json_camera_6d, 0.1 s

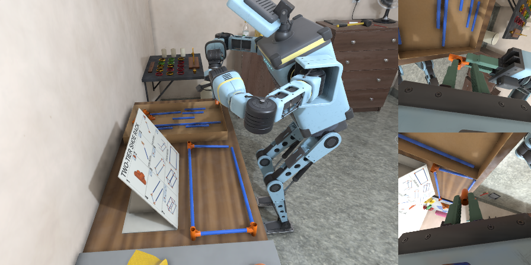R 87 -194 1311, 3 99 -13, 82 5 57, 15. L 82 -189 1257, 0 20 98, -4 -98 20, 26. Base. Camera 770, -3 -83 -55
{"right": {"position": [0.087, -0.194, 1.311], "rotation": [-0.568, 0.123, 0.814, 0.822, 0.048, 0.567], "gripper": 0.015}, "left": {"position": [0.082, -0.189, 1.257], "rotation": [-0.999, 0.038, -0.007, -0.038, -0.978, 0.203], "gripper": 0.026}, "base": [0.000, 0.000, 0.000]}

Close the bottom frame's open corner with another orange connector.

{"right": {"position": [0.088, -0.189, 1.310], "rotation": [-0.533, 0.107, 0.840, 0.846, 0.035, 0.532], "gripper": 0.000}, "left": {"position": [0.083, -0.188, 1.253], "rotation": [-0.999, 0.050, -0.009, -0.051, -0.978, 0.204], "gripper": 0.022}, "base": [0.000, 0.000, 0.000]}
